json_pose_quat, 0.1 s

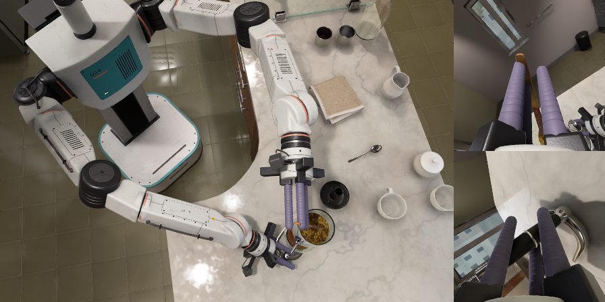R 962 -12 60, 75 30 -59, -29 -65 -70, 37. L 890 1 502, 71 -70 -8, -67 -63 -40, 22. Camera 860 -160 1238, -24 21 -95, 69 72 -2
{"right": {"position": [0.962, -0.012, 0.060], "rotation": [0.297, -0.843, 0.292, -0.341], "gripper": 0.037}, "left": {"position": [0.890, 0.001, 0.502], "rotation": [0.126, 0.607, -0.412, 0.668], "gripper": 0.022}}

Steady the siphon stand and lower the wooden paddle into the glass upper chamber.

{"right": {"position": [0.962, -0.012, 0.061], "rotation": [0.298, -0.842, 0.291, -0.342], "gripper": 0.028}, "left": {"position": [0.893, 0.004, 0.468], "rotation": [0.126, 0.607, -0.414, 0.667], "gripper": 0.001}}
